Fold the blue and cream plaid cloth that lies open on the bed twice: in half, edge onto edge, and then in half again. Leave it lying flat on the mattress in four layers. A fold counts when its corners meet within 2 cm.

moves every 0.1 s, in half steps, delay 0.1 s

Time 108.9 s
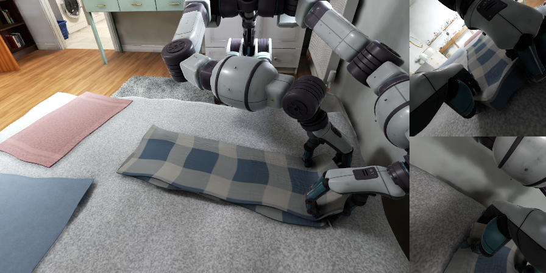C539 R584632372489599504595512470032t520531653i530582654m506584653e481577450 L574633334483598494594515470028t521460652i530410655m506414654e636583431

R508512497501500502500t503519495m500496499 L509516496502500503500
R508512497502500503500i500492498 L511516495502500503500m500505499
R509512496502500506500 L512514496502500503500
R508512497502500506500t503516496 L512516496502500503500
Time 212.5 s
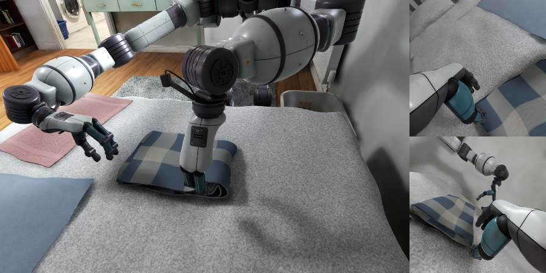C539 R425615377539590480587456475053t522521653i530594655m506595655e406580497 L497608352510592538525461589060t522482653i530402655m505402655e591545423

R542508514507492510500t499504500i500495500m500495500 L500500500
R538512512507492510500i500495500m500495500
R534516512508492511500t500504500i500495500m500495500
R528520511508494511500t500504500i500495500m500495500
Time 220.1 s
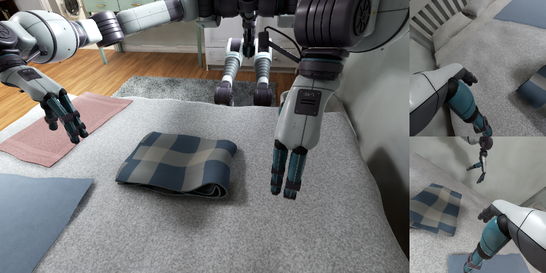C539 R409586371509598482583483447119t521487652i530628654m505630655e402560498 L540587336509597523534475591119t521514652i530372654m506370655e629536425

R500500500
hold
hold
hold
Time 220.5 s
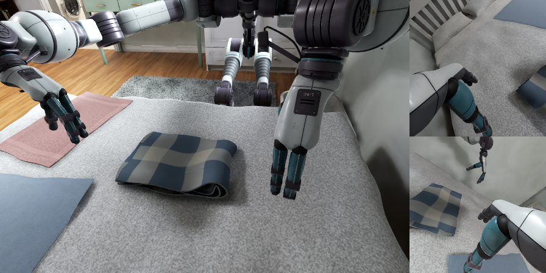C539 R409586371509598482583483447119t521487652i530628654m505630655e402560498 L540587336509597523534475591119t521514652i530372654m506370655e629536425

hold
hold
hold
hold
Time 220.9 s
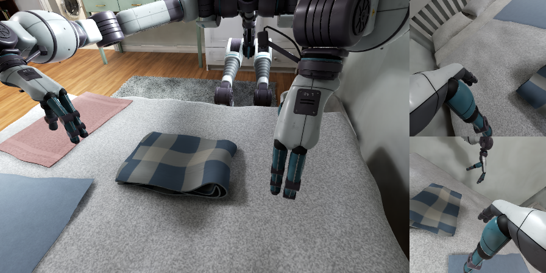C539 R409586371509598482583483447119t521487652i530628654m505630655e402560498 L540587336509597523534475591119t521514652i530372654m506370655e629536425

done
